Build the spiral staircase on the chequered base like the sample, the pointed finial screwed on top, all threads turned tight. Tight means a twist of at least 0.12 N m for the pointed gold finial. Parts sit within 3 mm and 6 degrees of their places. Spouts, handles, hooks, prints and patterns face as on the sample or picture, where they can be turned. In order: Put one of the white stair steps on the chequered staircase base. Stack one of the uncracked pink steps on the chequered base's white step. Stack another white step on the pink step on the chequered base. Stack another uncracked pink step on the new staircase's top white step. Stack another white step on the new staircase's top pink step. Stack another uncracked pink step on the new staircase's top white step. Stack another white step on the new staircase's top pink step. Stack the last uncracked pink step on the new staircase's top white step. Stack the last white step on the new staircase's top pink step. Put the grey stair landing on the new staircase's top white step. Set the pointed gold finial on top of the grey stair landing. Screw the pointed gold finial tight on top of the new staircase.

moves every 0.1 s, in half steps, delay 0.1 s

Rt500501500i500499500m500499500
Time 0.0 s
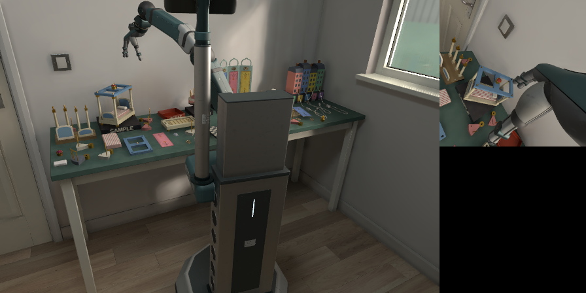C527 R402568620500600500421500562096t515488623i521606624m504606625e490554556

R509504508500502500500t500512501i500488501m500488500
R523510522500508502500t500511501i500487501
R539516537500512502500t500514501i500487501m500488500
R549522549498516502500t500513500i500488500m500488500
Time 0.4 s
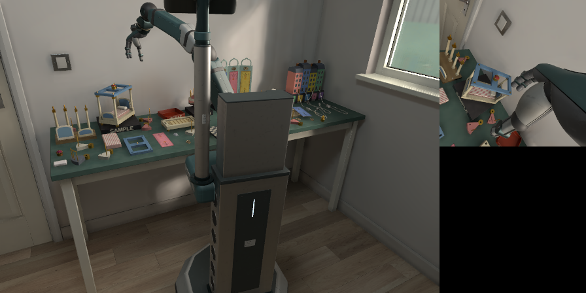C527 R405570623499600500424500565081t515498624i521594625m504596625e492553556

R560528556497520504500t500512500i500490500m500488500
R571534562497522504500t500505500i500497500m500498500
R581534564499524504500t501518498i500489499m500494499
R585534565499524504500t500506500i500496500m500497500
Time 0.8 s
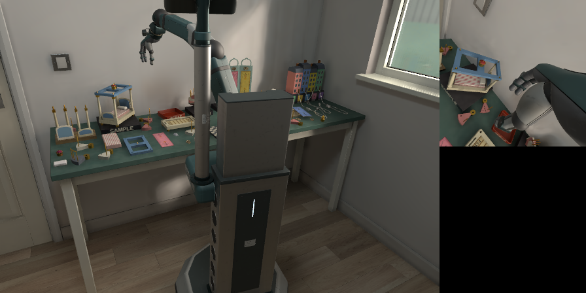C527 R419576636497600498435499576060t515510624i521584626m504586625e500550555

R587536561497524504500t501517498i500488499m500491499
R590536557497526504500t499493500i500504500m500499500
R590536555499524504500
R593536552499524504500t499489501
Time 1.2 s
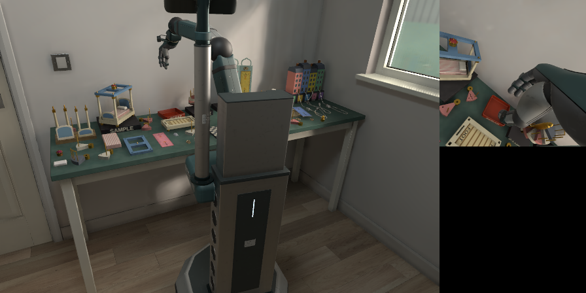C527 R437584648493600498451499587044t515519624i521577625m504580625e507547554

R595536548499526504500
R598536544499524504500
R599536540499524504500
R599536537499526504500
